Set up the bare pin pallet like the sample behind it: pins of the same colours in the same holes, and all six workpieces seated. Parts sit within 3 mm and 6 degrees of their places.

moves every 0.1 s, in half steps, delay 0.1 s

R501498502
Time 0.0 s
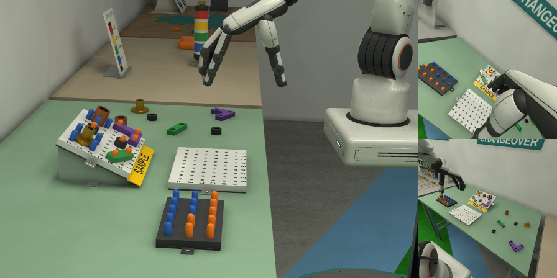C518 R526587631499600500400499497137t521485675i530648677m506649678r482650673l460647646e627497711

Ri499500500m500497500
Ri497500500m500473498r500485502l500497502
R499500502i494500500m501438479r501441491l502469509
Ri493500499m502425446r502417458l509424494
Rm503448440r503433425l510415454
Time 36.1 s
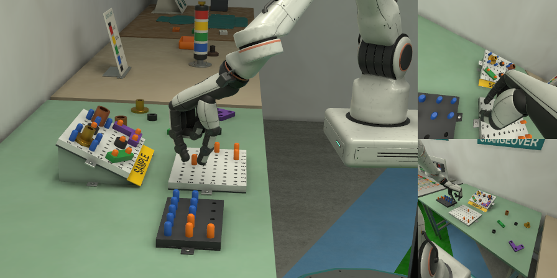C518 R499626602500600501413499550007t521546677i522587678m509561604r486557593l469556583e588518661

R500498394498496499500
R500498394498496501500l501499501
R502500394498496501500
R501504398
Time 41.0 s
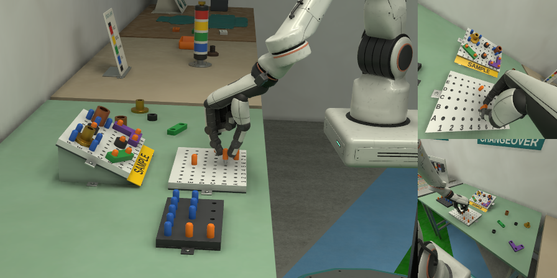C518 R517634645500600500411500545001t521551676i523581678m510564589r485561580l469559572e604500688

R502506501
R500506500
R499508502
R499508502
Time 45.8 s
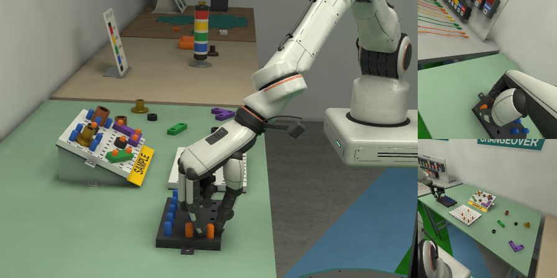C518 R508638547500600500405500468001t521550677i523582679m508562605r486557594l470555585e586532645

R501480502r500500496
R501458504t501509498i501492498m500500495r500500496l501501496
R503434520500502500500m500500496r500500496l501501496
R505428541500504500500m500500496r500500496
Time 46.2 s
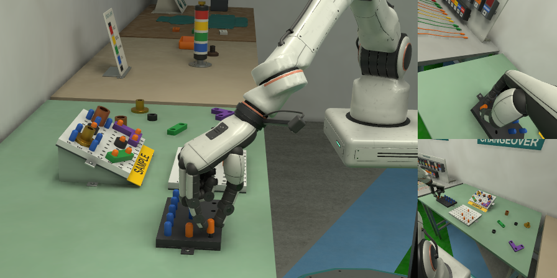C518 R508634547500600500405500468000t521550676i523581678m509562600r486557589l470556580e587531646

R510446572500508500500m500500496r499501496l500501497
R512472600500510500500m500500496r499501496l500501497
R513490612501512498500m500500496r500501496l500501497
R512496616502512499500m500500496r500501497l500501497
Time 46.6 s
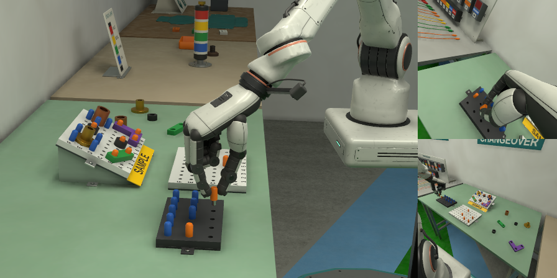C518 R510623561500600499404499473000t521551677i523581678m509562595r486558584l470558576e591519657

R512500614502512499500
R513500612502512499500t500508497m500501497r499502498l500501498
R512500614502512499500
R512500616502512499500
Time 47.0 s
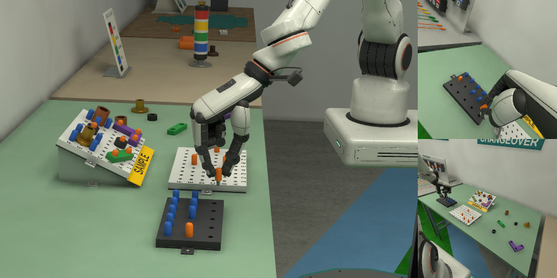C518 R513623588500600499402500482000t521551676i523581678m509563590r486559580l469559572e598506674

R512504616502512501500
R512510608502512501500
R511526595502512499500
R509538574502510499500
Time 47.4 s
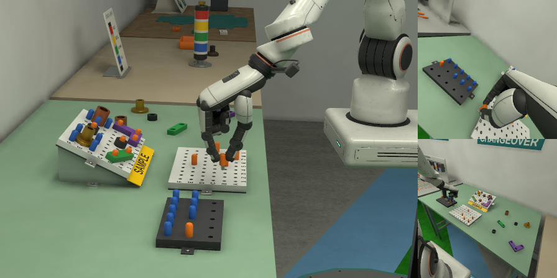C518 R515624609499600498401499490000t521551676i523581678m509564590r486560580l469559572e603502684

R506544543504508499500
R503538520502508499500
R500522506502504501500
Rt500508498i501491497r500501499
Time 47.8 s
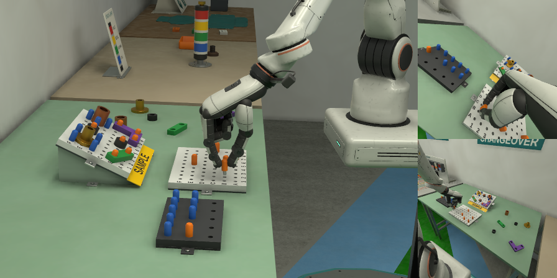C518 R516633619500600499400500497000t521551676i523581678m509564590r486560580l469559572e602502684

hold
hold
R501504498
R501508498
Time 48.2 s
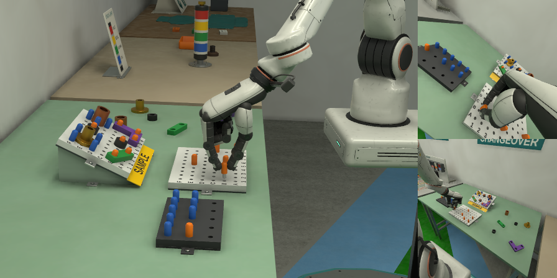C518 R516633619500600500400500497000t521550676i523581678m509564590r486561579l469559572e602502684

R502508501
R501506502
R501508502
R501508502
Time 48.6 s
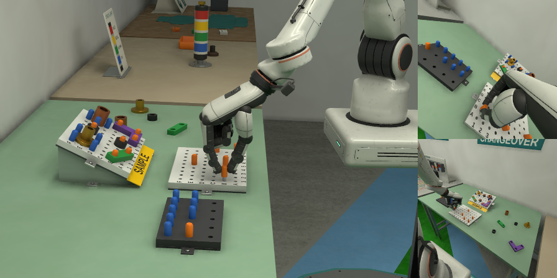C518 R516635619500600500400500497000t521550676i523581678m509564590r486561579l469559572e601502683

hold
hold
hold
R500502500
R500506500t500506499i501493498
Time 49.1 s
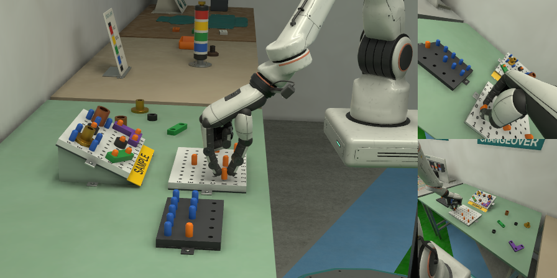C518 R516637619500600500400500497000t521550676i523581678m509564590r486561579l469559572e601503682

R501508502t500502499i500498499
R501506502t500499500i500501500
Ri500502500
R499498502t500499500
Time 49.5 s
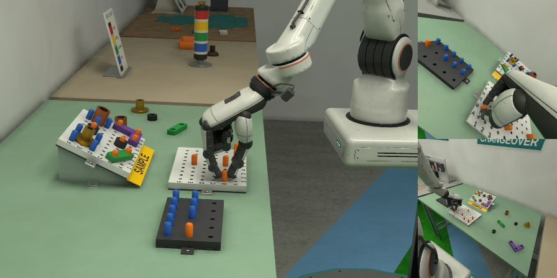C518 R516638619500600500400500497003t520549676i523581678m509564590r486561579l469559572e600503681

R501482502t500498500i499503500
R501462498t500497500
R495446475500496500500i499504500m500499502r500499502l500499502
R488442450500494500500t501500500m500497505r500496504
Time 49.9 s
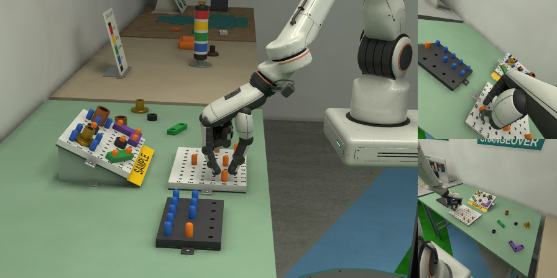C518 R516635619500600500400500497006t520547677i522584678m509564589r486561579l469559572e601502683

R482456422500490500500m500499510r500498509l501497507
R480478406501488498500m500500507r500499506l501498504
R476492399500488500500m499500504r500500504l501498507
R476498399498490499500m499500503r500500503l501499506
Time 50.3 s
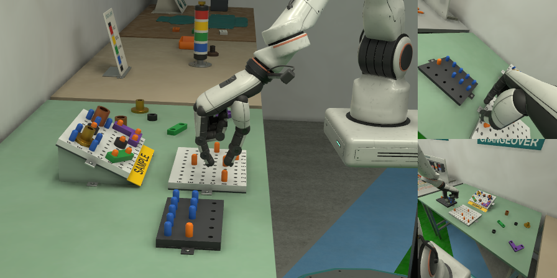C518 R511626601500600501401500489007t521547677i522587678m510562599r486558587l469556578e598506675

R476498399498490501500m499501505
R474498396498488501500m500500503r500500503
R476498397498488501500m500500503r500500503l500500501
R476498397498490501500i500499500m499500503r500500503
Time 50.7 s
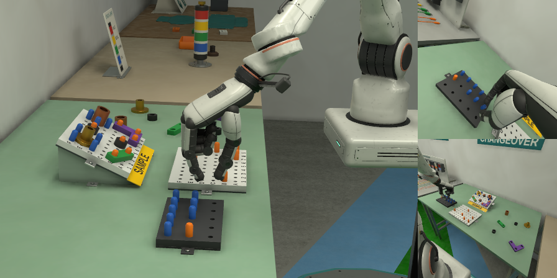C518 R507626581501600501402501482007t521547677i522587678m509562603r486557591l470555584e592513665

R476498397498490501500i501499500
R475502401498488501500
R477510414495488503500
R482516428495490503500
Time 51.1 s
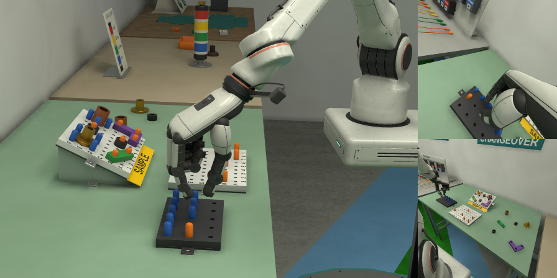C518 R501627556501600502404501473007t521547677i523586678m508562606r486557593l469555584e585529650

R488524455498492501500
R494526479498494501500
R497518495
hold
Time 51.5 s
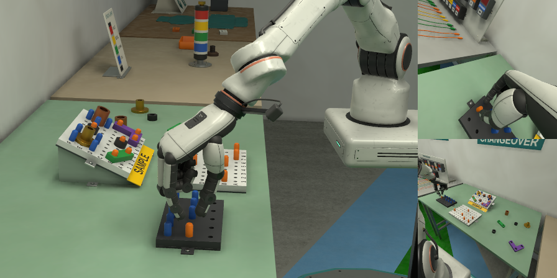C518 R499632548501600502405501468006t521547677i523586678m508562606r486557593l469555584e582535645

R501498502498500501500
hold
R501500502
R501514504
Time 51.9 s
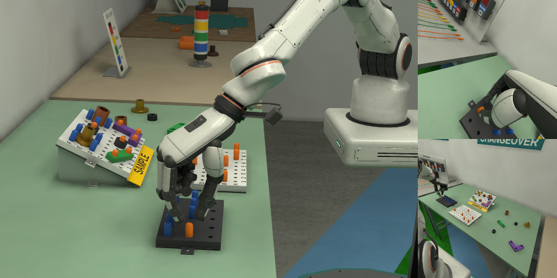C518 R498632547500600500405500468006t521547677i523586678m508562606r486557593l469555584e582535645

R499528504t500502500i500497500
R499528504t500505500i501494500
R501516502
Rt500504500i501494500
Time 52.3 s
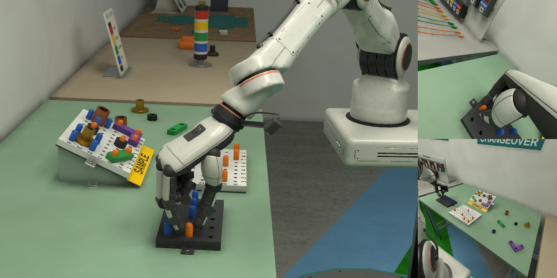C518 R498638548500600500405500468002t521549677i524583679m508562606r486557593l469555584e581537644

R501500502t500502499i500497499
R501500502t501506498i500493497m500500497r500500498l501500498
R501496502t501509497i500491496m501500495r500500496l501501496
R501478502i500492497r500500496
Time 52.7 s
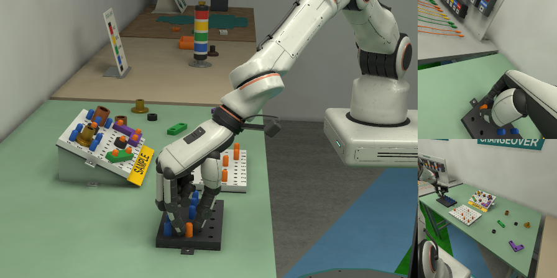C518 R498638548500600500405500468000t521550676i523581678m508562604r486557592l470555583e581537644

R503456505m501500495r500500496l501501496
R507434519500502500500m500500496r500500496l501501497
R515426542500506500500m500500496r500501496l501501497
R524444574500512500500m500500496r500501496l500501497
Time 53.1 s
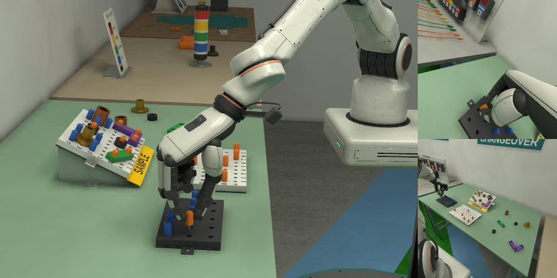C518 R498631549500600500405500468000t521550676i523581678m509562599r486557587l470557579e583533647

R531472599500514500500
R532494610502514499500m500500496r499501496l500501497
R535498615502516499500m500500496l500501497
R534500612502516499500
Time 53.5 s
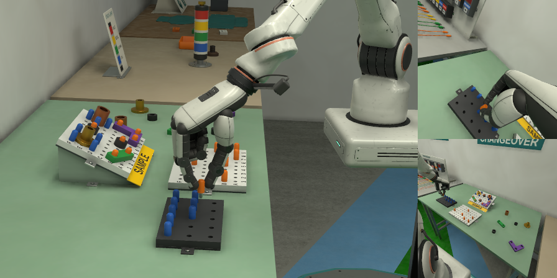C518 R505623571500600499402499479000t521550676i523581678m509563594r486559582l470558574e592514663

R533500614502514499500m500501496r500502498l500501498
R533498614502514499500
R535498613502516499500
R535500613502516499500
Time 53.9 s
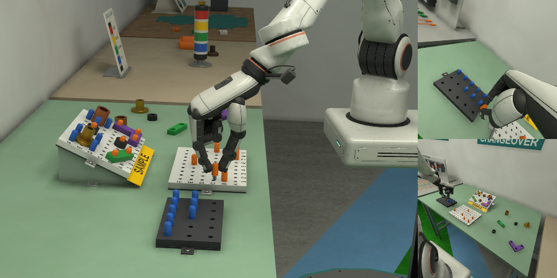C518 R511623591499600498401499488000t521550676i523581678m509564590r486560580l469560572e598507673

R535502615504516499500
R534504612504514499500
R531510607502514499500
R528526594502516499500
